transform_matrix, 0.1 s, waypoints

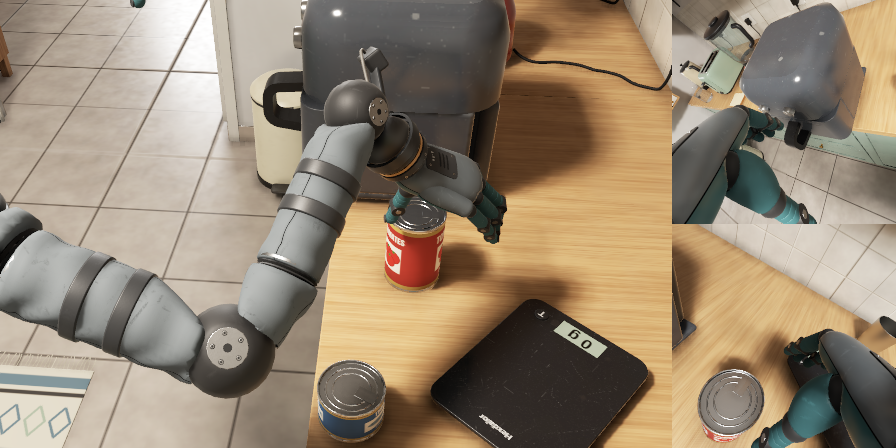R 545 -345 141, 17 19 -97, 75 -66 0, 96, tips 15 -11 123, 21 105 125, 4 105 125, -12 104 122, -28 103 103. L 419 -21 359, 0 0 -100, -100 0 0, 96, tips 15 12 123, 21 -106 124, 4 -106 125, -13 -107 122, -28 -104 102. Camera 18 -768 697, 49 58 -65, 76 -65 0
right matrix: 0.633 0.755 0.172 0.545 0.730 -0.656 0.193 -0.345 0.258 0.003 -0.966 0.141; gripper: 0.096; thumb: 0.015 -0.011 0.123; index: 0.021 0.105 0.125; middle: 0.004 0.105 0.125; ring: -0.012 0.104 0.122; little: -0.028 0.103 0.103
left matrix: 0.002 -1.000 -0.002 0.419 -1.000 -0.002 0.000 -0.021 0.000 0.002 -1.000 0.359; gripper: 0.096; thumb: 0.015 0.012 0.123; index: 0.021 -0.106 0.124; middle: 0.004 -0.106 0.125; ring: -0.013 -0.107 0.122; little: -0.028 -0.104 0.102

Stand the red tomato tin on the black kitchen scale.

right matrix: 0.624 0.767 0.151 0.546 0.746 -0.642 0.177 -0.334 0.233 0.002 -0.973 0.141; thumb: 0.015 -0.012 0.123; index: 0.021 0.106 0.125; middle: 0.004 0.106 0.125; ring: -0.012 0.107 0.121; little: -0.028 0.104 0.102
left matrix: 0.001 -1.000 -0.001 0.418 -1.000 -0.001 -0.001 -0.021 0.001 0.001 -1.000 0.359
